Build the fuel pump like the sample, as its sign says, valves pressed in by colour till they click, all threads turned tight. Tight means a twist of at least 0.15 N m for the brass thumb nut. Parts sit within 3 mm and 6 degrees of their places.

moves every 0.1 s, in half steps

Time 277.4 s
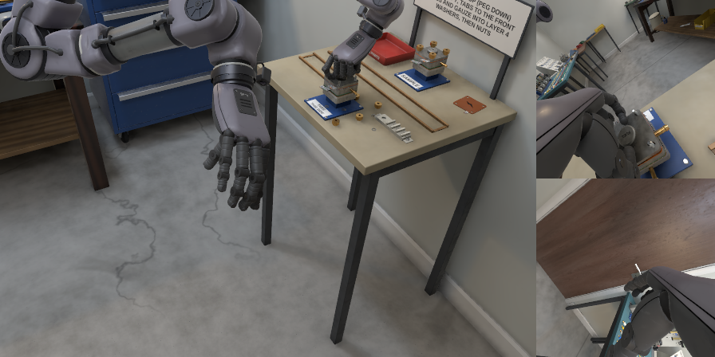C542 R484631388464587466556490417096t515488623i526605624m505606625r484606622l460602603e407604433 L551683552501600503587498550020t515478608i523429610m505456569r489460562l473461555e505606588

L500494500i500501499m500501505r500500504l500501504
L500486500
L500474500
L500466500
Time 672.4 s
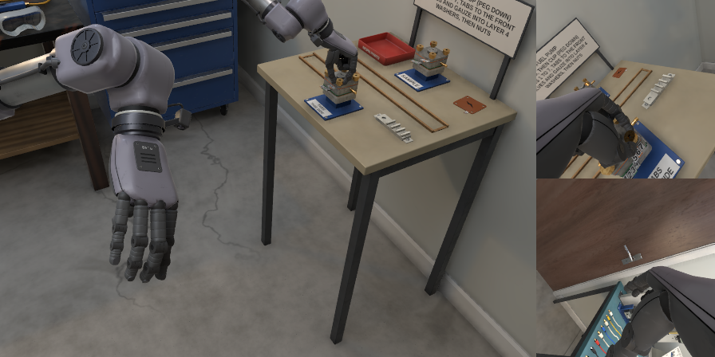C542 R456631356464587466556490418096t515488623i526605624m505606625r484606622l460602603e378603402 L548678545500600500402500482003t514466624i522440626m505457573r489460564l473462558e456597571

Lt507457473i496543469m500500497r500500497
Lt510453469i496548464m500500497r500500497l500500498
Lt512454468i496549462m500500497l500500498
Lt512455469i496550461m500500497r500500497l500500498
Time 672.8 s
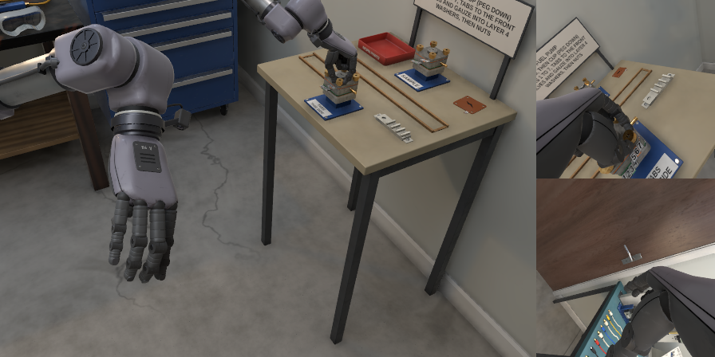C542 R456631356464587465556490418096t515488623i526605624m505606625r484606622l460602603e378603402 L548679544500600500402500481000t512463623i522438625m505457569r489460561l473462555e455597571

L502498504500504500500i496551461m500500497r500499497l500500498
L504498502500522500500
L506498501502540500500t512457471m500500497r500499498l500499498
L506496500502550500500
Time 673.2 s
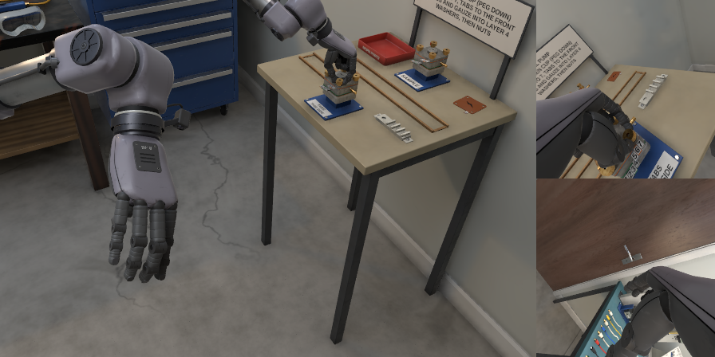C542 R456631356464587466556490418096t515488623i526605624m505606625r484606622l460602603e378603402 L548679545500600500400500494000t513462622i522437625m505457566r488459558l473462553e456595573

L506496500500554500500
L506498498498554500500i496552460m500499498r500499499l500499498
L506498498498554500500
L506498496498554500500
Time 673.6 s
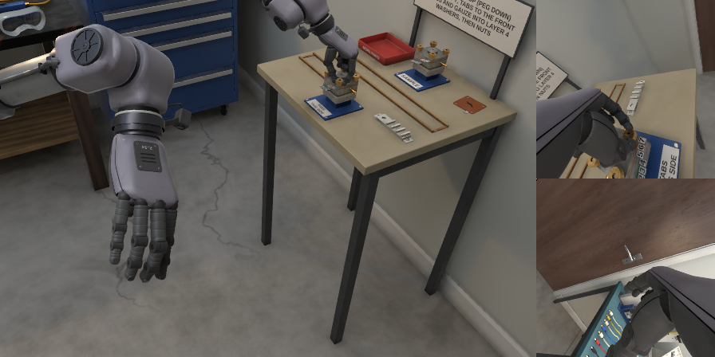C542 R456631357464587466556490418096t515488623i526605624m505606625r484606622l460602603e378603402 L548679545500600500405500531001t516463623i522437625m505456563r488458556l472461551e460590580

L503498494500554500500
L503496494500554500500
L503498494498550500500
L501498492498532500500
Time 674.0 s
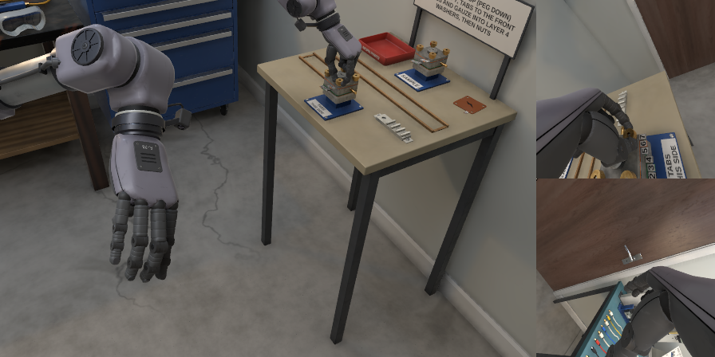C542 R456631356464587466556490418096t515488623i526605624m505606625r484606622l460602603e378603402 L548679545500600500422500563001t517462623i522437624m505456563r488458556l472461551e468585586

L506496496500514500500
Lt508458472i496551463m500499500r500499499l500499500
hold
Lt505467481i496541475
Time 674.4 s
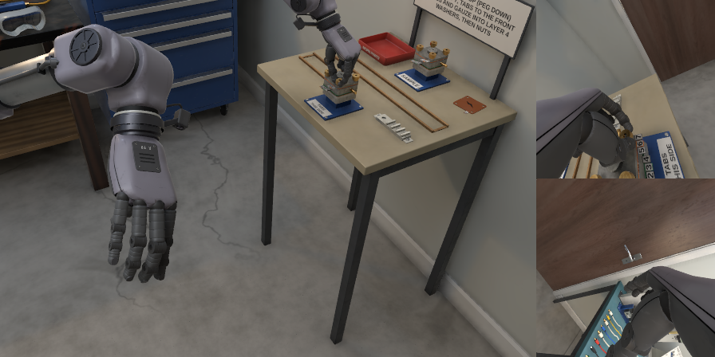C542 R455631356464587466556490418096t515488623i526605624m505606625r484606622l460602603e378603402 L547679544499600500426499567000t515461622i522438624m505455563r488457555l472460551e469584587

Lt502488495i499516494m500501500r500501501
Lt501500500i500499500m500501500r500501501l500501500
Lt500499499
Lt500498499i500497500
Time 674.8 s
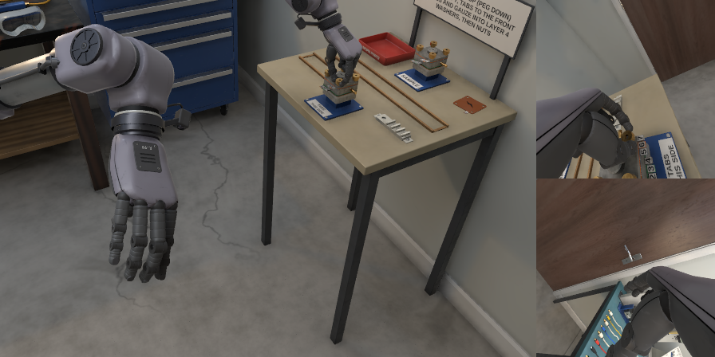C542 R456631356464587466556490418096t515488623i526605624m505606625r484606622l460602603e378603402 L548679544499600500426500567005t516466623i522437624m505456563r488458556l472461551e470584587

hold
Lt499499499i500497500
L504498500t499500499i500496500
Li500497500
Lt500499499i500499500
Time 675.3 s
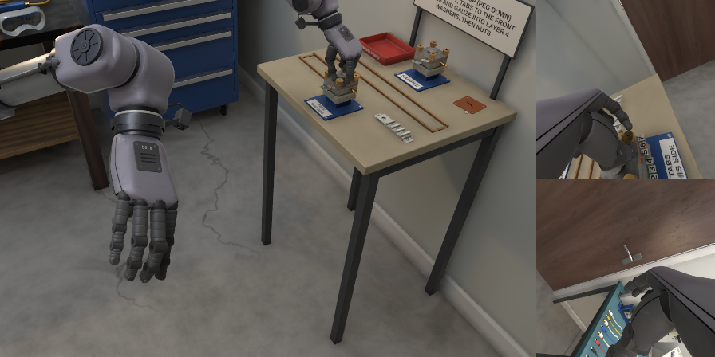C542 R456631356464587466556490418096t515488623i526605624m505606625r484606622l460602603e378603402 L548678544500600500426500567008t515468623i522434624m505456563r488458556l472461551e470584587

Li500502500
Lt500498499
L502498500t500497498i500503500
L502488500i500503500
L500474502500502500500t500496498
L499456506500508500500t500495498
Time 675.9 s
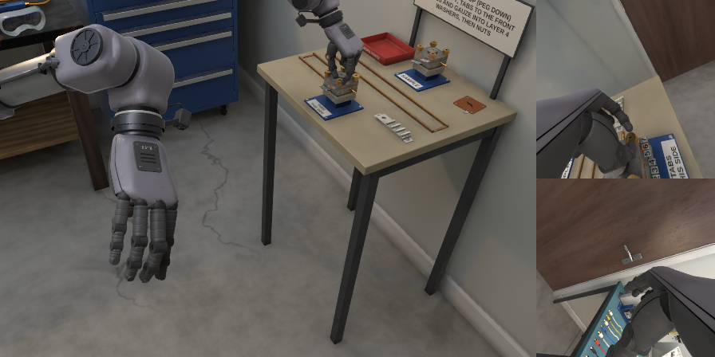C542 R456631356464587466556490418096t515488623i526605624m505606625r484606622l460602603e378603402 L549676545500600500426500568005t515466621i522437624m505456563r488458556l472461551e471581589

L495450510500514500500t500502501i500499500m500501503r500501503l500501502
L491464517500526500500t499508503i500497501m500501506r500501505l500501504
L488488523498534500500t499509504i500496501m500499507r500501505l500501505
L486500527498540500500t500507503m500500506r500501506l500501505
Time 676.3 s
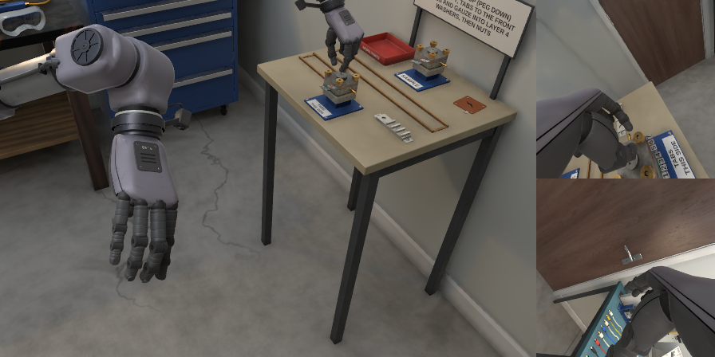C542 R456631356464587466556490418096t515488623i526605624m505606625r484606622l460602603e378603402 L547669548500600500439500579010t515471623i522435625m505457568r489459561l473462554e480567597

L486502529500542502500m500500506r500501505l500501505
L486504529502542502500i500499500
L486506529500544500500t500501500
L488510525498538500500
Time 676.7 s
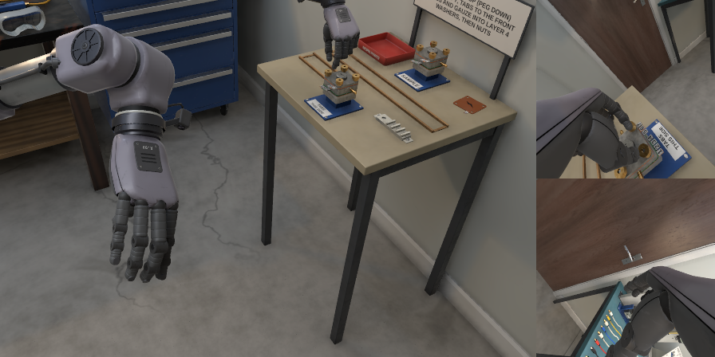C542 R456631356464587466556490418096t515488623i526605624m505606625r484606622l460602603e378603402 L544670553500600501462499592015t515474625i522433625m505457574r489460565l473463559e491558599

L493518515498524502500
L496522504500510502500
L498514500
hold
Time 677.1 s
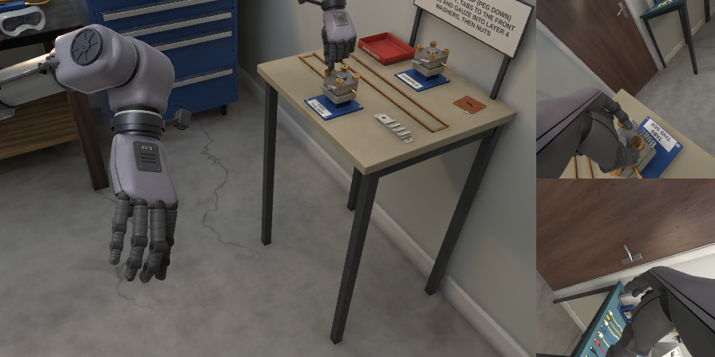C542 R456631356464587465556490418096t515488623i526605624m505606625r484606622l460602603e378603402 L543673556500600500476500597015t515475624i522433625m505457574r489460566l473463559e490563597

hold
hold
L500512500
L500524502
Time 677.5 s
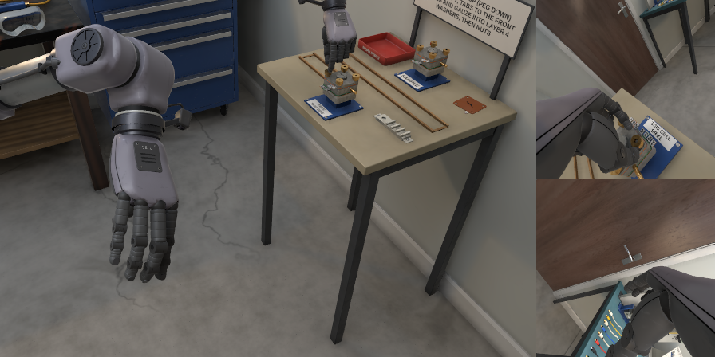C542 R456631356464587466556490418096t515488623i526605624m505606625r484606622l460602603e378603402 L543674556500600500476500597015t515475624i522433625m505457574r489460566l473463559e489565597

L498526500
L500520500
hold
L500504500
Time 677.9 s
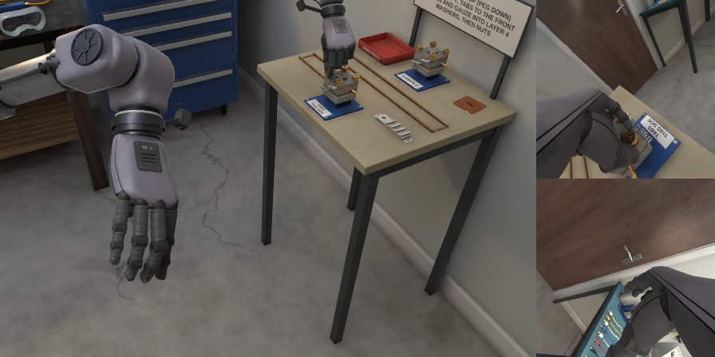C542 R456631356464587465556490418096t515488623i526605624m505606625r484606622l460602603e378603402 L543678556500600500476500597015t515475624i522433625m505457574r489460566l473463559e487571594

hold
hold
Lt500498500
Lt500494500i500503501
hold
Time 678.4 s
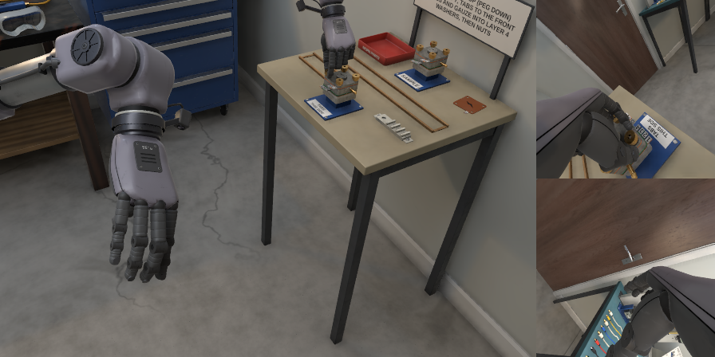C542 R456631356464587466556490418096t515488623i526605624m505606625r484606622l460602603e378603402 L543678556500600500476500597013t515473625i522433625m505457574r489460566l473463559e487571594

Lt500495500i500504500
Lt500496500i499506500
Lt500495500i499506500
Lt500499500i500502500
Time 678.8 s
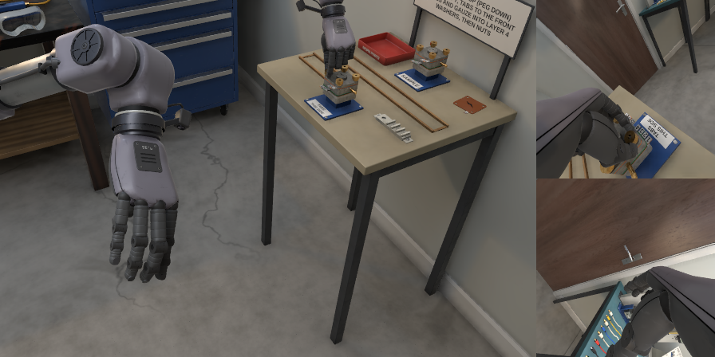C542 R456631356464587466556490418096t515488623i526605624m505606625r484606622l460602603e378603402 L543678556500600500476500597006t515468625i522438627m505457574r489460566l473463559e487571594

Lt502479492i498520491m500500499r500500499l500500499
Lt505460479i497538477m500500497r500500497l500500498
Lt508449465i496547462l500500497
Lt509451466i496547463m500500497r500500497
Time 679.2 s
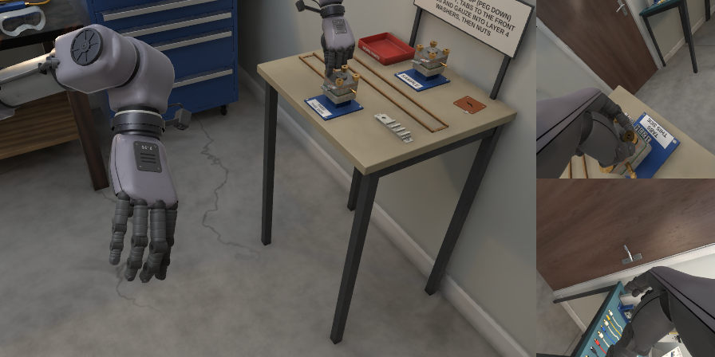C542 R456631356464587466556490418096t515488623i526605624m505606625r484606622l460602603e378603402 L542679556500600500476500597001t512464623i522439625m505457571r489460563l473463557e487571594

L502498498500502500500t511451466i496548462m500500497r500500497l500500498
Lt513454469i496549463m500500497l500500498
Lt513456470i496550462m500500497r500500497l500500498
L504498496500504500500
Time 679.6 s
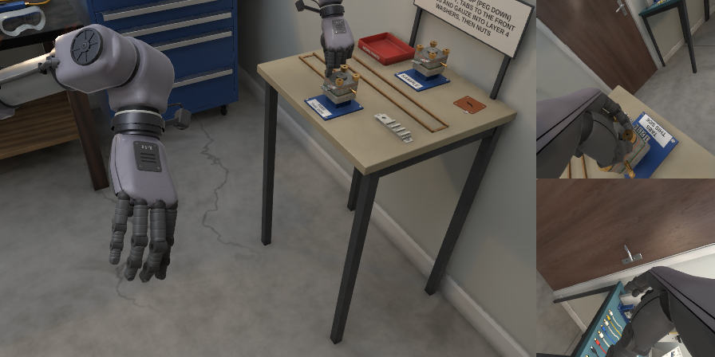C542 R456631357464587466556490418096t515488623i526605624m505606625r484606622l460602603e378603402 L542679557500600500476500597000t510462622i522438624m505457568r489460560l473463555e486571594

L503498494500524500500t514455469m500500497r500499497l500499498
L501496494500544498500
L501496494498554500500
L500498494498556500500m500499498r500499499l500499498
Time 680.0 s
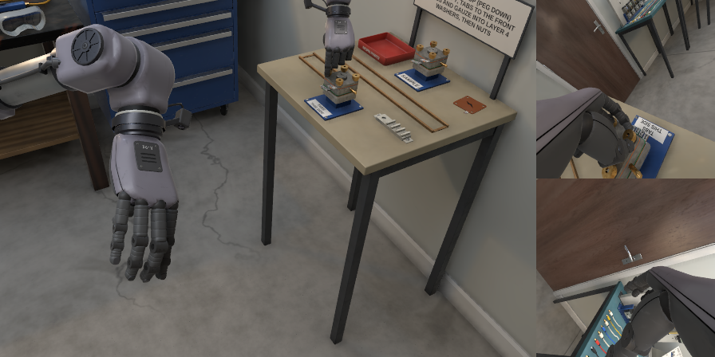C542 R456631357464587466556490418096t515488623i526605624m505606625r484606622l460602603e378603402 L543679557500600500505500600001t513463623i522437624m505456565r488459557l473462553e489574591

L499498492500556500500
L497498492500558500500
L505496490500558500500t513455469i497549464m500499499r500499499l500499499
L505496488500556500500
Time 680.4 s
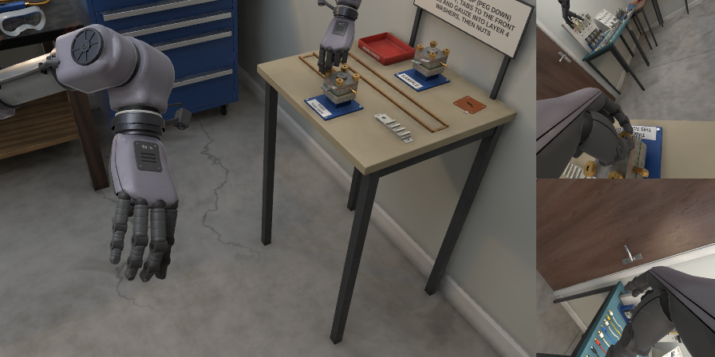C542 R456631357464587466556490418096t515488623i526605624m505606625r484606622l460602603e378603402 L541679558500600501540499592000t515460622i521442623m505455564r488458556l472461551e492581585

L507496485498554500500t508456469i496544468r500499499
L508498479498552500500i498531475
L504500478498534500500t509459470i498530474
L504500474i498529474
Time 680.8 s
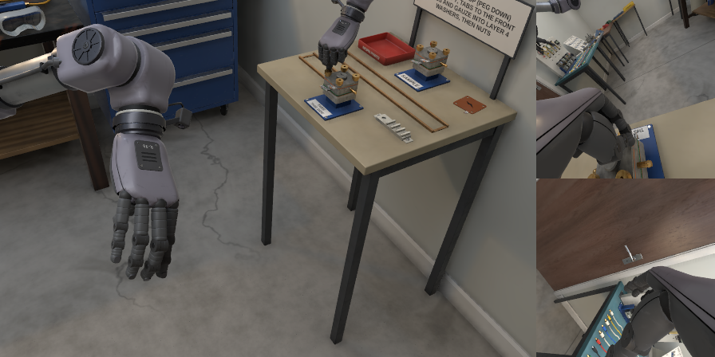C542 R456631357464587466556491418096t515488623i526605624m505606625r484606622l460602603e378603402 L543678559500600502568498573000t511450618i519468612m505455563r488457556l472460551e495586579

Lt511463474i499524479
Li499515487
Li499515487
Lt504514506i502476513m500502511r500503511l501502509
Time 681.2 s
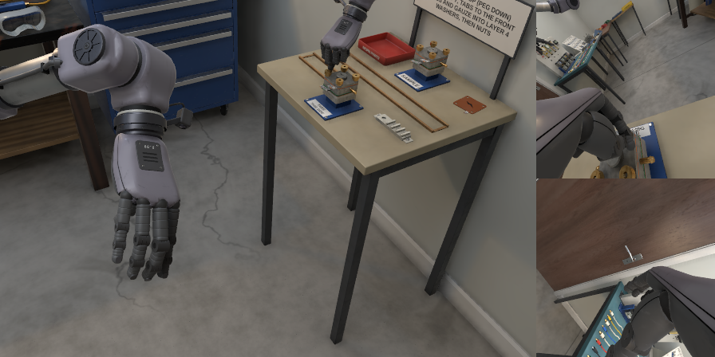C542 R456631357464587466556491418096t515488623i526605624m505606625r484606622l460602603e378603402 L544677559500600503568498573000t511449618i519468613m505455563r488457556l472460551e495586579

Lt503516506i501480513
Lt502517506i501483511
Lt502517505i501486509
Lt502512504i501485507m500500499r500500499l500500499
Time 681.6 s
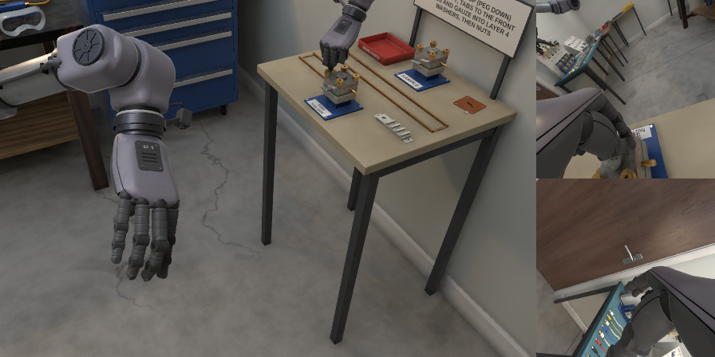C542 R456631357464587466556491418096t515488623i526605624m505606625r484606622l460602603e378603402 L543677558500600502568498573000t511453620i519466618m505457574r489460566l473462560e495586579

Lm500500497r500500497l500500497
Lt501509503i501486505
L498502494500500500500t503489495i500504496m500500497r500500497l500500498
Lt505472482i499519482m500500497r500500497l500500498
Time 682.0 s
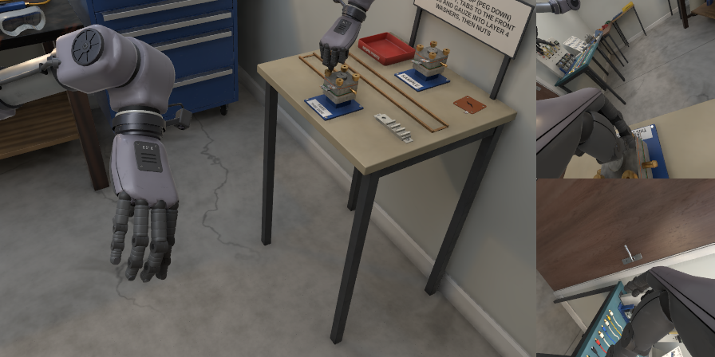C542 R456631357464587466556490418096t515488623i526605624m505606625r484606622l460602603e378603402 L543677558500600502568498573000t510454620i519465616m505457571r489460563l473462557e495585580

Lt507466475i499524476m500500497r500500497l500500498
Lt507467476i499520480m500500497r500500497l500500498
Lt508471478i499510490m500500497r500500497l500500498
Lt506482488i500499503m500499498l500499498
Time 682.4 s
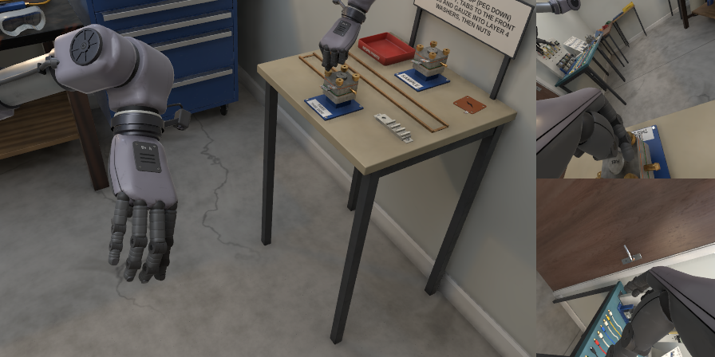C542 R456631356464587465556490418096t515488623i526605624m505606625r484606622l460602603e378603402 L542677557500600502568499573000t509438609i518483601m505453567r489460559l473462554e495586579

Lt503492497i500494508m500499498r500499497l500499498
Lt502500503i501491510m500499498l500499498
Lt501506506i501490509m500499498r500499497l500499498
Lt501511507i501487509m500499497l500499498
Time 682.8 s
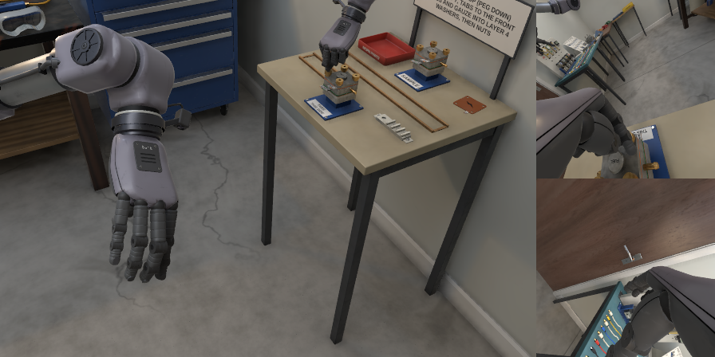C542 R456631356464587466556490418096t515488623i526605624m505606625r484606622l460602603e378603402 L542677557500600502568499573000t509439612i519475610m505450567r488459556l473461552e495586580

Lt500516508i501483511r500499498l500499498
Lt500522508i502478512m500499498r500499498l500499498
Lt500514505i501489506m500503500r500498500l500499500
Lt501491495i499513490m500504501r500499503l500500502
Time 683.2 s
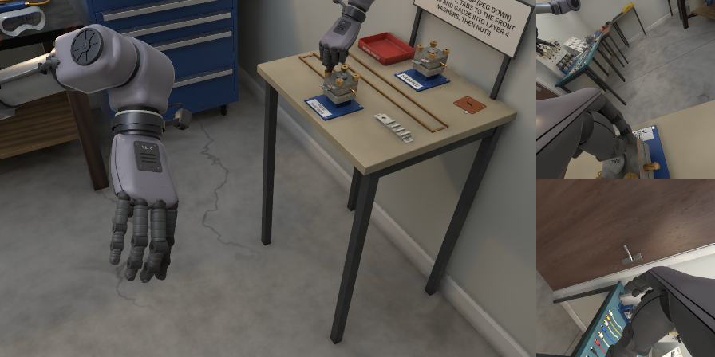C542 R456631356464587466556490418096t515488623i526605624m505606625r484606622l460602603e378603402 L542677557500600502568499573000t509451618i520459620m505451565r488457554l472460550e495585580

Lt505473481i498530472m500504501r500500503
L502498500t508469477i498530469m500502499
L500492498t508479484i499517483r500500499
L500488500t508486491i500501502m500502500l500500499
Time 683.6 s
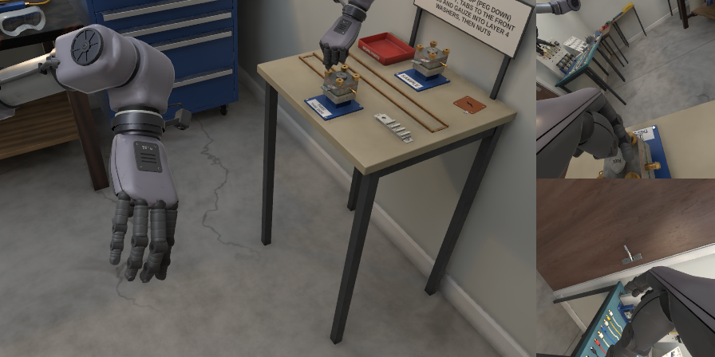C542 R456631356464587466556490418096t515488623i526605624m505606625r484606622l460602603e378603402 L542676557500600502568499573000t509437609i518483601m505452564r488457556l472460552e495585580

L500490502t508487492i500498505
L500494500t508487493i500502499
Li500506493m500502500
Lt507489494i500504495m500501499r500499499l500499499
Lt505495497i500499501m500500498r500499498l500499498
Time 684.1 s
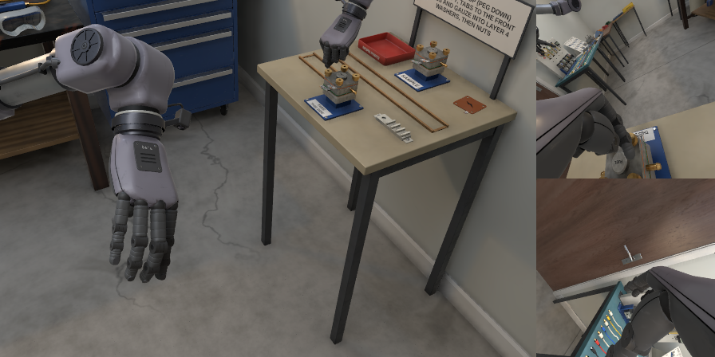C542 R456631356464587466556490418096t515488623i526605624m505606625r484606622l460602603e378603402 L542675557500600502568499573000t510437610i518481605m505451565r488457555l472460551e495584581

Lt504501501i500493507m500499498r500499498
Lt503507504i501488510r500499498l500499498
L500500500500498500500t502510505i501486510r500499498
L500498500500490500500t498514506i502481512m500502500r500500501l500501501
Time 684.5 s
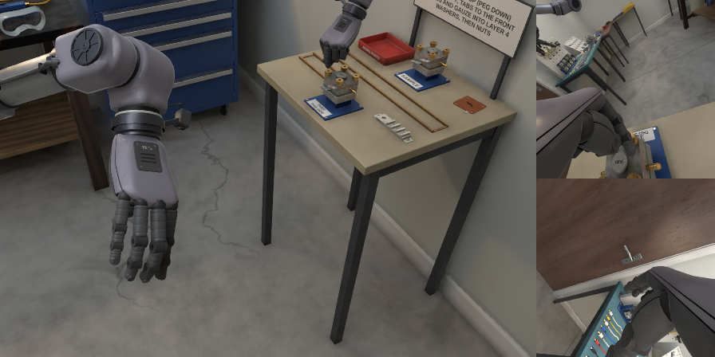C542 R456631356464587466556490418096t515488623i526605624m505606625r484606622l460602603e378603402 L542675557500600502568499573000t510439612i519476610m505450565r488456554l472459548e495584581

L500496498500478500500t501526509i503467515m500504504r500501506l500502504
L502496498498468500500t501533509i503461513m500504507r500503511l501503507
L502496498498462500500t498527506i503469508m500504509r500502507l501503509
L502496498498462500500t502516504i502483503r500501506
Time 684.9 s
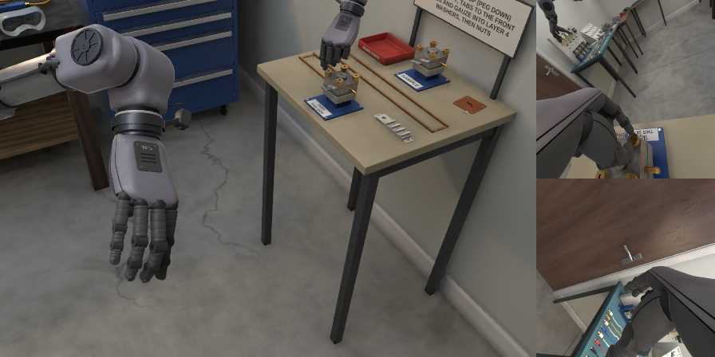C542 R456631356464587466556490418096t515488623i526605624m505606625r484606622l460602603e378603402 L543674557499600501551499586011t510471622i522436626m505455571r489459562l473462555e494579586

L500496498498462498500m500502503r500501504l500501505
L500496498500462498500t504501501i500500499
L500496498500462500500
L502496496498464500500t502499500
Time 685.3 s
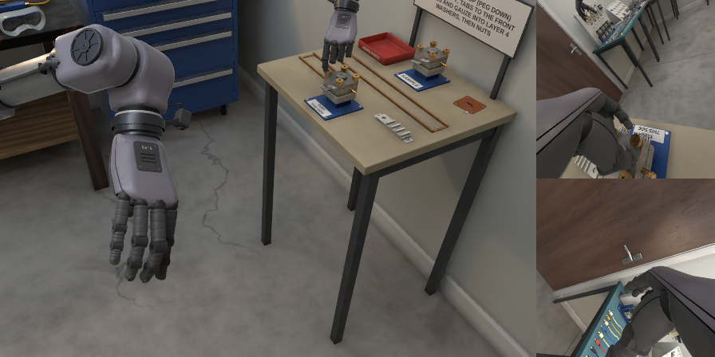C542 R456631356464587466556490418096t515488623i526605624m505606625r484606622l460602603e378603401 L543673556500600501526499597018t512476624i522431626m505457574r489460566l473463560e492573591

L500496498498470498500
L500498498498482498500i500501500
hold
L500500500t501499501
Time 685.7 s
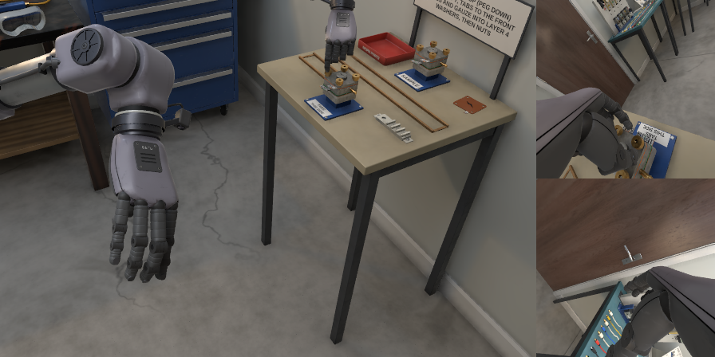C542 R456631356464587466556490418096t515488623i526605624m505606625r484606622l460602603e378603402 L543673556500600500511500599017t514476624i522432626m505457574r489460566l473463560e492569593

L500500502500500500500
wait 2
Lt501500500
hold
Lt501498500i500503500
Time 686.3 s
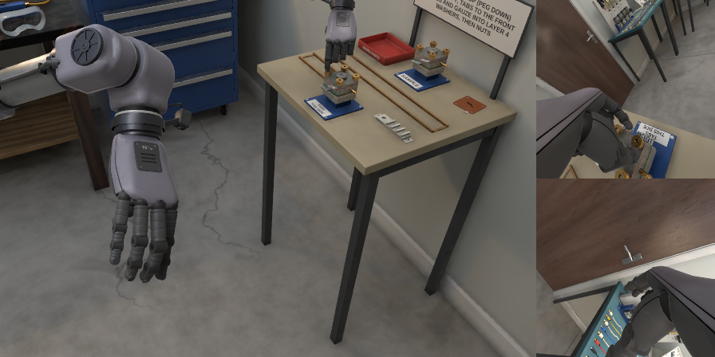C542 R456631356464587466556490418096t515488623i526605624m505606625r484606622l460602603e378603402 L543673556500600500511500599016t515475625i522432626m505457574r489460566l473463560e492569593

Lt500495499i499505499
Lt501487497i499513496m500500498r500500498l500499498
Lt500498499i500503499m500499500r500499500l500499500
L500498500t500502501i500497501m500500501r500500501
